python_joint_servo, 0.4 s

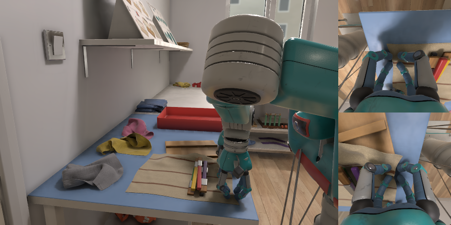R joints 119 32 -112 122 97 -48 -31, 329 -62 10, 1 2 -100, -71 70 0, 22, tips 0 -19 121, 17 0 121, 0 17 120, -18 0 121. L joints 106 40 -101 124 -89 62 148, 330 87 10, 0 1 -100, 71 70 0, 20, tips 0 18 120, 15 0 119, 0 -15 119, -15 0 120. Torso joints 297. Base. Camera 398 663 371, 17 -95 -24, -98 -18 0
right.servo_j([2.073, 0.566, -1.953, 2.127, 1.689, -0.844, -0.538])
right.gripper.move(0.022)
right.move_thumb(0.000, -0.019, 0.121)
right.move_index(0.017, 0.000, 0.121)
right.move_middle(0.000, 0.017, 0.120)
right.move_ring(-0.018, 0.000, 0.121)
left.servo_j([1.855, 0.695, -1.761, 2.168, -1.557, 1.090, 2.581])
left.gripper.move(0.020)
left.move_thumb(0.000, 0.018, 0.120)
left.move_index(0.015, 0.000, 0.119)
left.move_middle(0.000, -0.015, 0.119)
left.move_ring(-0.015, 0.000, 0.120)
torso.move(0.297)
base.move(0.000, 0.000, 0.000)

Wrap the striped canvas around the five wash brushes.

right.servo_j([2.065, 0.563, -1.956, 2.125, 1.686, -0.839, -0.539])
right.gripper.move(0.010)
right.move_thumb(0.000, -0.015, 0.121)
right.move_index(0.011, 0.000, 0.120)
right.move_middle(0.000, 0.011, 0.120)
right.move_ring(-0.011, 0.000, 0.119)
left.servo_j([1.853, 0.693, -1.761, 2.165, -1.556, 1.090, 2.578])
left.gripper.move(0.022)
left.move_thumb(0.000, 0.024, 0.123)
left.move_index(0.024, 0.000, 0.123)
left.move_middle(0.000, -0.024, 0.123)
left.move_ring(-0.024, 0.000, 0.123)
